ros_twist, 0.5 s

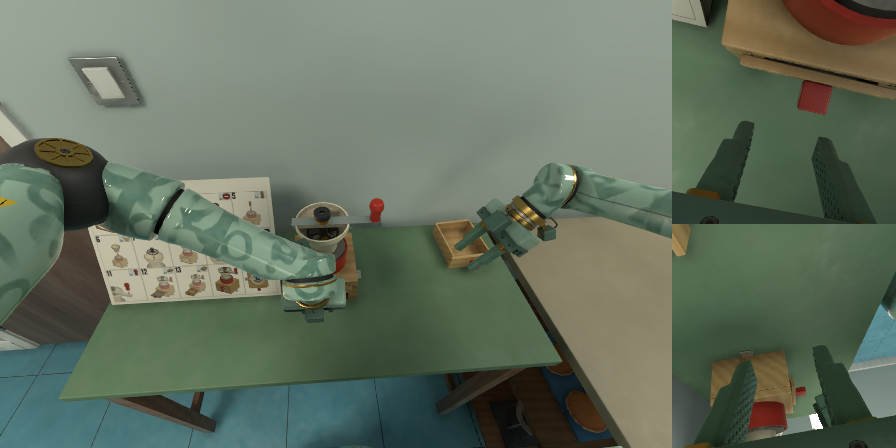R 458 -318 958, -9 57 -82, -99 -12 2, 44. L 391 15 897, 23 -1 -97, -2 -100 1, 46. Base. Camera 124 -7 1440, 68 -5 -73, -7 -100 0

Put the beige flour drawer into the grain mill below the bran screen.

right_twist: {linear: {x: 0.059, y: -0.079, z: -0.073}, angular: {x: -0.35, y: 0.11, z: -1.40}}
right_gripper: {position: 0.044}
left_twist: {linear: {x: 0.066, y: 0.215, z: 0.098}, angular: {x: -0.02, y: -0.36, z: -0.19}}
left_gripper: {position: 0.046}
cmd_vel: {linear: {x: 0.000, y: 0.000}, angular: {z: 0.000}}
